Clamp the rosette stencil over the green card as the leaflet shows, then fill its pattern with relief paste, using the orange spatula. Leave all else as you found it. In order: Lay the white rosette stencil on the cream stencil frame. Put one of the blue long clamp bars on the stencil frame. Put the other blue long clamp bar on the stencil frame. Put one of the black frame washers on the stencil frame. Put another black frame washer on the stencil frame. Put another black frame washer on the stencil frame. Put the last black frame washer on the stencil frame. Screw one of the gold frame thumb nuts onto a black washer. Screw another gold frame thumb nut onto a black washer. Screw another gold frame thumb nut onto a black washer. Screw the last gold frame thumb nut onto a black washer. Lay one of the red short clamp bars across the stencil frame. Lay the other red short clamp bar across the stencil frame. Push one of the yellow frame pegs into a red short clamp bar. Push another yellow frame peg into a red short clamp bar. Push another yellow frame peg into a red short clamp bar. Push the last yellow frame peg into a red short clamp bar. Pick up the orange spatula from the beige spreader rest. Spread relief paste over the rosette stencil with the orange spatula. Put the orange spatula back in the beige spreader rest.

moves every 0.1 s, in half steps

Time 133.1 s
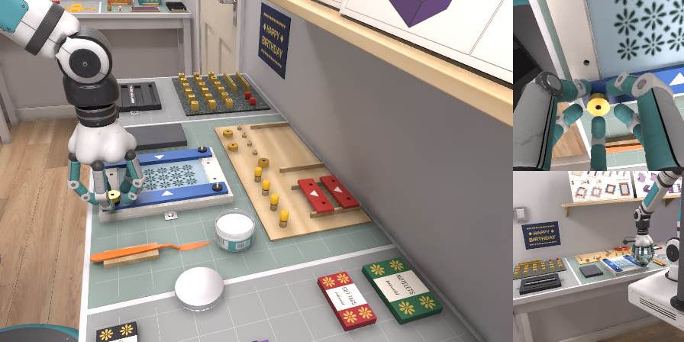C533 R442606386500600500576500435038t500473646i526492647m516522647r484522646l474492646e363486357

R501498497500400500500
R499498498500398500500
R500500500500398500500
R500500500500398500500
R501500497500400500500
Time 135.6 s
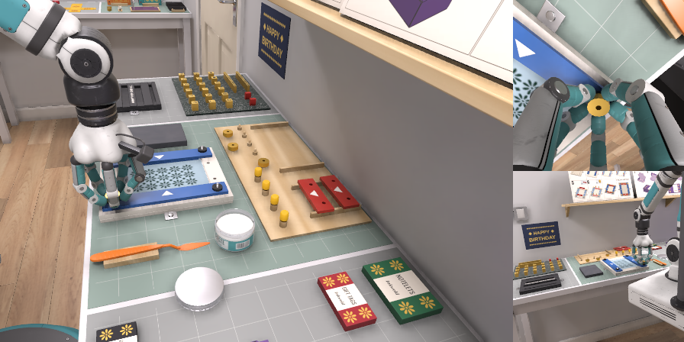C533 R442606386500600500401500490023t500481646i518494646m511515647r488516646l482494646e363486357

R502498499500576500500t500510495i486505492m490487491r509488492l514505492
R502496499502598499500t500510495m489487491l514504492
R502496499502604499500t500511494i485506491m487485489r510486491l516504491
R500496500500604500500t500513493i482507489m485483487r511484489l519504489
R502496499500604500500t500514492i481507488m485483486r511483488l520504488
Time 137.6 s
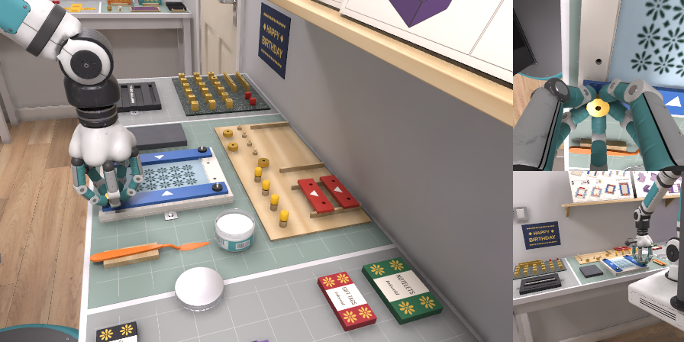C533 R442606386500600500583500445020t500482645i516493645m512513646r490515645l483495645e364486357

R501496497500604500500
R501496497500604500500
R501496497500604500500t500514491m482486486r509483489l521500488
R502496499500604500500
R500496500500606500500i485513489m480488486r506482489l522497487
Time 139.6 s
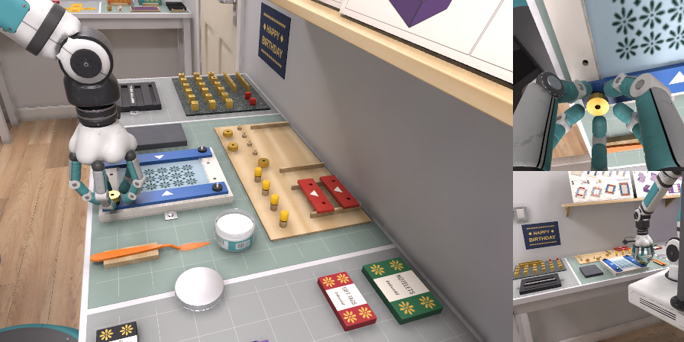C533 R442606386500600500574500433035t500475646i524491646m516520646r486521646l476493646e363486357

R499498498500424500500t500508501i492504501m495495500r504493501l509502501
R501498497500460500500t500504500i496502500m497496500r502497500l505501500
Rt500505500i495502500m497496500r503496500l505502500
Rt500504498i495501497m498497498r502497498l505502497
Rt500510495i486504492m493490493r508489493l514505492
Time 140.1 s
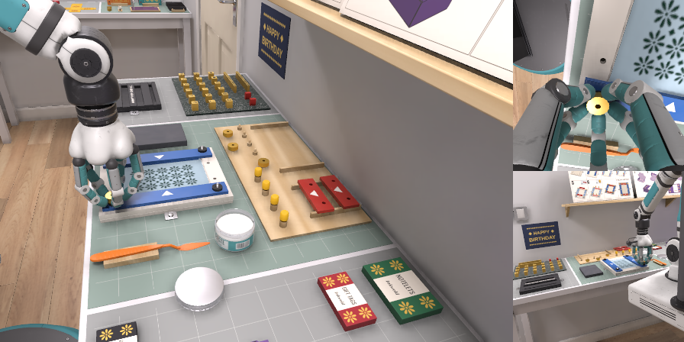C533 R442605386500600500593500464023t500480647i518494647m511515647r489516647l481494648e363486357

R499500498500520500500t500516491i479507487m488483487r512483488l522507486
R499500498500556500500t500517490i477507485m487481486r513482486l524508484
R502498499500584500500m487482486r512482487l523506485
R502498499500594500500i478510486r509481488l523502486
R502498499500596500500i480514486m483486487r506479488l524500487
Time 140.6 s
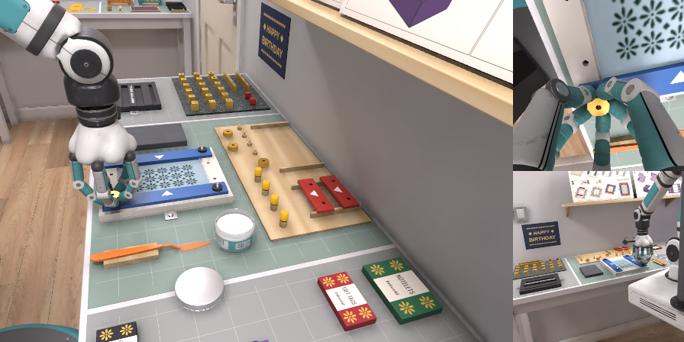C533 R442606386500600500560500420019t500482646i514490645m514510645r495517645l482500646e364486357

R501498497500596500500i482516487m481489488r503477488l525496486
R499496498500596500500i485518487m480492489r500476488l526491486
R499496498500598500500i487520488m478495489r497475488l527486486
R497496499500598500500i489523489m477498490r496474488l528481486
R497496499500598500500i490525488m476499490r495473487l528480485
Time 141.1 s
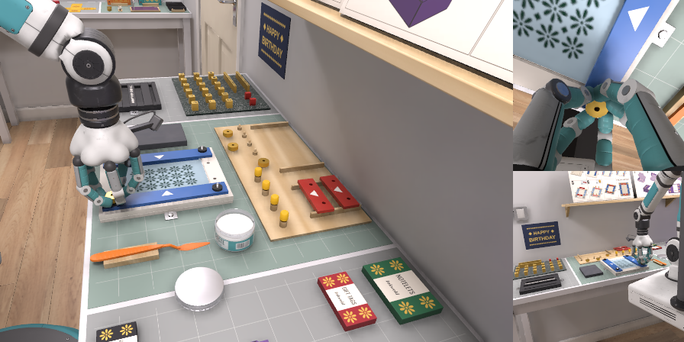C533 R443606386500600500475500403018t500483646i510488644m515505643r498518644l481506645e364486357

R497496499500598500500t501516490m475500490r494472487
R497496503500598500500t500516491i482508487m486490489r504480489l525492487
R499494509499580498500i483498490m493485490r502485492l523492489
R503496510499542498500t500520489i484496491m496485491r504486492l518491492
Rm490488490r502484491l520490490
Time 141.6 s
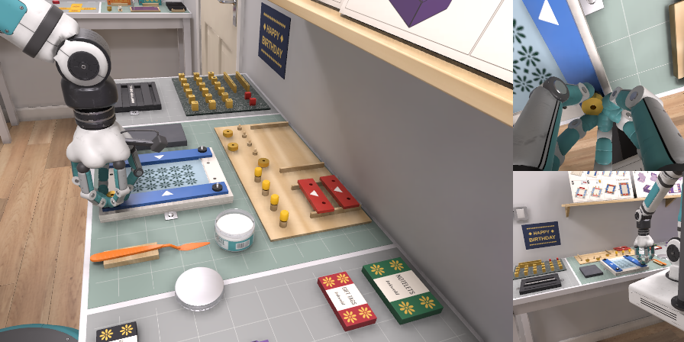C533 R442606385500600500417500444015t500478647i513502643m508508642r501513642l486510642e363486357

R505494509
hold
Rt500511495i490500495m494494495r501492496l511496495
R506494511502500499500t500501500i499500500m500499500r500499500l501499500
Rt500499500i501500500m501500500r499500500l499499500
Rm500500499r499500500
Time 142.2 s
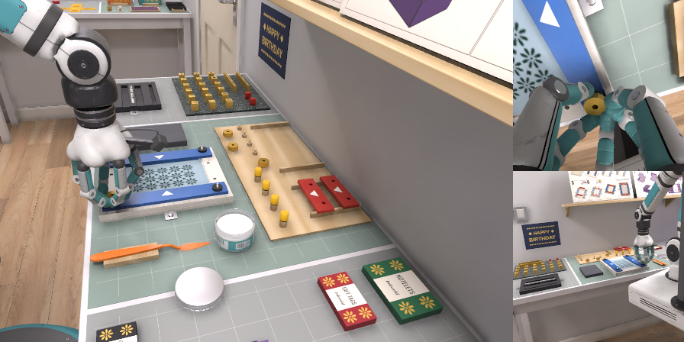C533 R442606385500600500417500445020t500477648i516503644m511511644r502516643l484511642e363486357

Rt500499500i499498499m499499499r498499499l499498500
Rt500498500i499498499m499499499l499498500
Rt500495499i502496499m499501498r495500499l496496500
Ri509493501m501506500r489506502l490490503
Rt500498499i510489502m502508501r482505503l489483504
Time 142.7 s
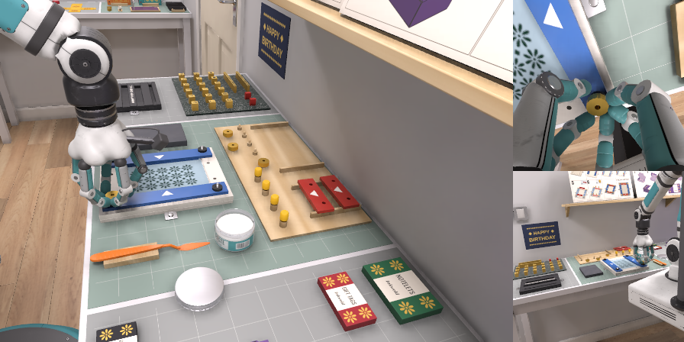C533 R442606386500600500417500445030t500473647i522499644m513516644r495521643l478505643e363486357

Ri509490503m503509502r482505504l490484504
R499498498t500501500i503494502m501504502r491500502l500490502
R499492498t500506498i493501498m496494498r503493498l511499497
R499484498t500502500i500500501m500499501r501500501l502499500
R499472498i501500500m501500500l499500500
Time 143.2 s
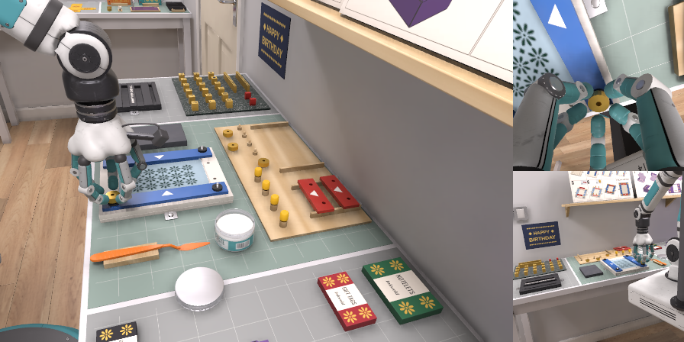C533 R442603386500600500417500444031t500476646i524492646m513518645r485520646l478493645e362486357

R502462499t500505498i494502497m496495497r504496497l506502497
R504456501t500499501i500500501m502501501r500500501l499500501
R514462504500496500500t500501500i499500500m501500500r501499500l500500501
R532472509500492500500t500497501i502499502m503504502r499502502l496499502
R555486516499488503500t500498501l498499501
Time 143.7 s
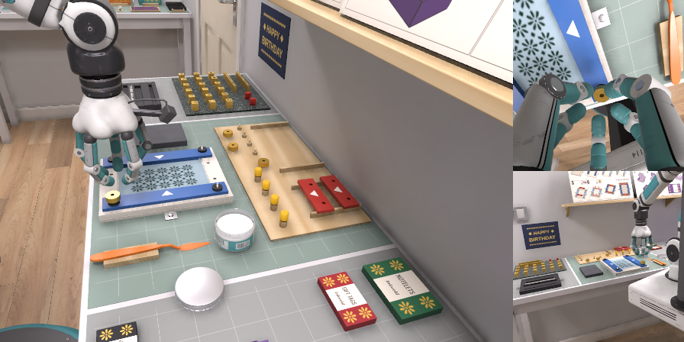C533 R447594388500600500419500441032t500476646i524492646m514519646r486520646l477493646e360486356

R579502523499482503500
R591512534500478500500
R589514543502478499500
R581514556501476497500
R570512570501476497500
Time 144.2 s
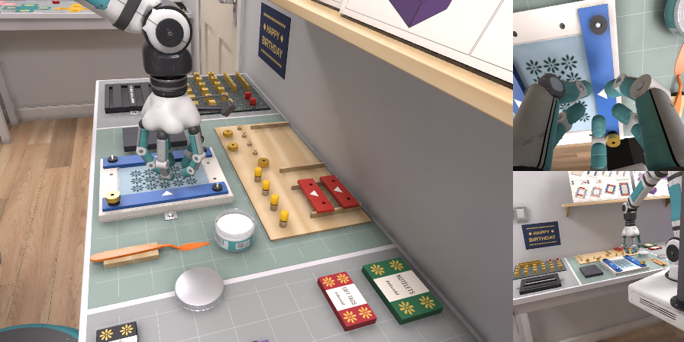C533 R470597400500600500434500425034t500475647i524492646m514520646r486520647l477492646e385487365

R561510581501476496500
R555510587503476495500
R554510586503476495500
R560510577501476497500
R571508566501476497500
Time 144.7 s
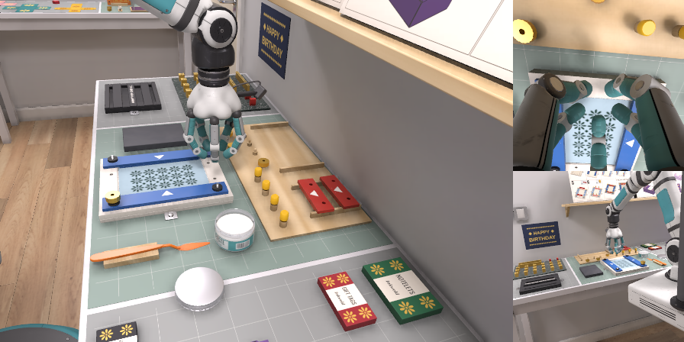C533 R487600423502600500452501412034t500475647i524492646m514520646r486520647l477492646e403493377

R583508551502478499500
R588508539501478502500
R589512529501478502500
R576514520500482500500
R552518513500488500500
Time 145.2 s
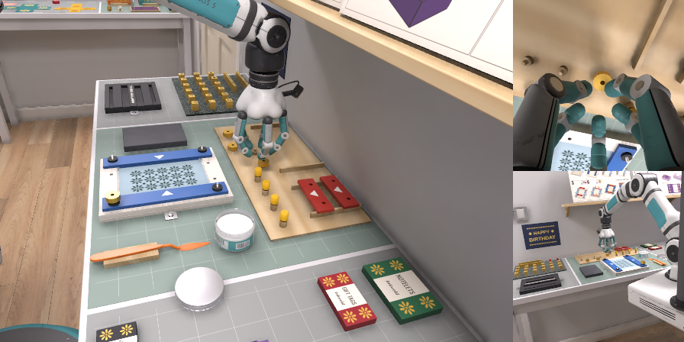C533 R509604433500600500470500405034t500475647i524492646m514520646r486520647l477492646e423508387

R529518505500494500500
R511514501
R502508499
hold
hold
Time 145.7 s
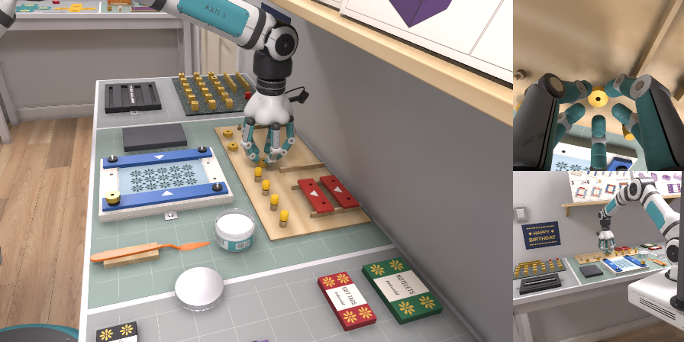C533 R512607434500600500472500404034t500475647i524492646m514520646r486520647l477492646e426512389

R499498498
hold
R499502498
R497510499
R497514499
R497514499
R497510499t500504499i498501500m499498500r502497500l502501500
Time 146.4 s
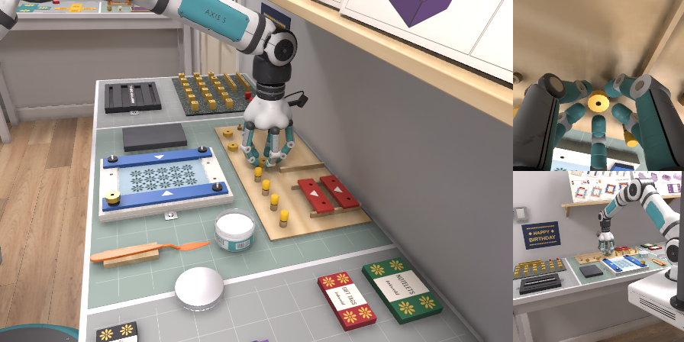C533 R512610434500600500472500404034t500475647i524492646m514520646r486520647l477492646e427512389

R497506499t500506499i496502500m498497500r503496500l504501500
R499502498t500505500i496502500m498497500r503496500
R499500498t500504500i495501500m498497500r503496500l504501500
Ri496501500m498497500r502497500l504502500
Rt500502499i497501499m498497499r502496498l503501499
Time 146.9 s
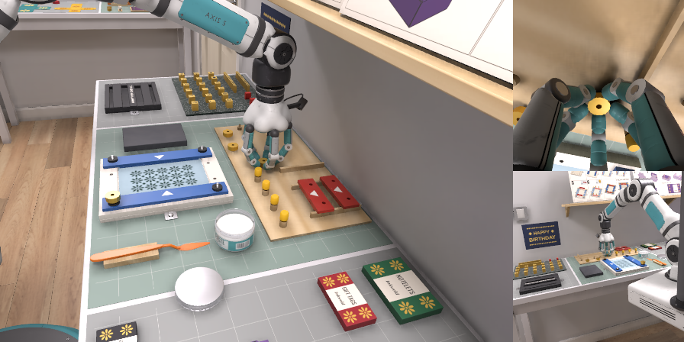C533 R512611434500600500472500404024t500481647i519494647m512517647r489516647l481494647e427513389

Rt500507496i490503494m494492494r507490493l509503494
R499496498499496498500t500512493i484505490m490486490r511485489l516505490
R497494497499492498500t500513492i482506488m489485489r512484488l517506489
R496488495500480500500i483506489m490486490r511485489
R493484492502460499500t500512493i484506490l517505490
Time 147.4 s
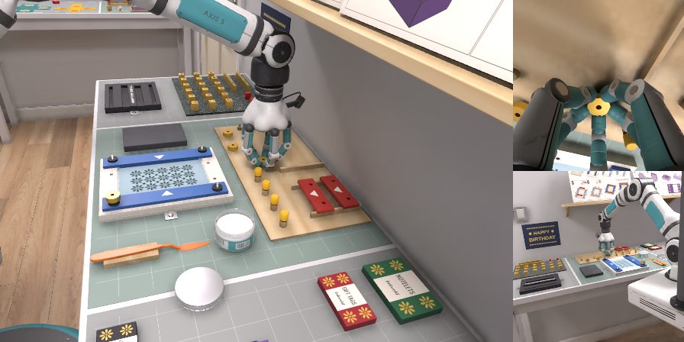C533 R511610433500600499479500402020t500483645i517494645m511515645r490515646l483495645e426512389

R490482488502440499500l517504490
R488480487499420498500t500513493i483507489m489485489r512483488l518504489
R485480486499406498500
R484482484499402498500
R484482484499402498500l518505489
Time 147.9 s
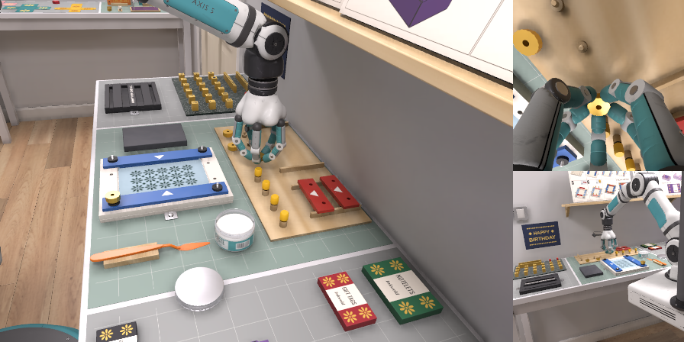C533 R508606430502600501553499415020t500482645i517494645m510515645r490514646l483494645e422507386

R484484484497400499500
R484484482497400499500
R483486480497400499500
R485490478497400499500
R486492475496400499500
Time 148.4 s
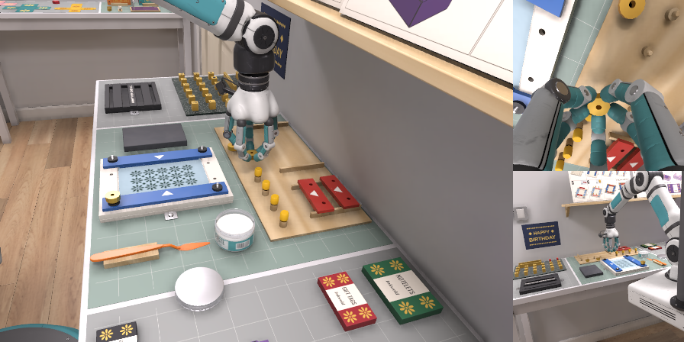C533 R504602425503600501600497494020t500482645i517494645m510515645r490514646l483494645e417502383

R485494471496400501500
R484496469496400501500
R485498471496400501500m491484489
R483496472496400501500
R483496472498400501500
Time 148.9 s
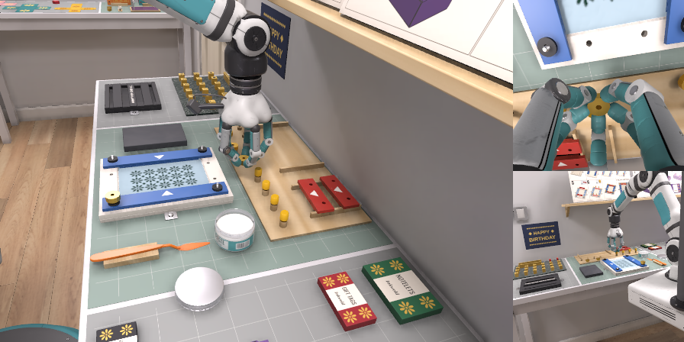C533 R500602418502600500563499578020t500482645i517494645m511515645r490514646l483494645e413499379

R485496471498400501500
R485496471496400501500
R483498474496400501500
R481498474498400501500
R482498476499400503500
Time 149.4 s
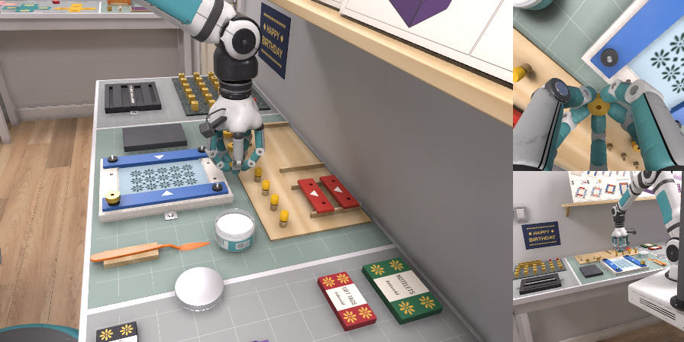C533 R495601411502600500473501596020t500482645i517494645m511515645r490514646l483494645e409496376

R482496476499400503500
R483498478498400501500t500514492m489485490r512483487l518504489
R481498479498402501500
R481498479499402503500
R483500480501408502500
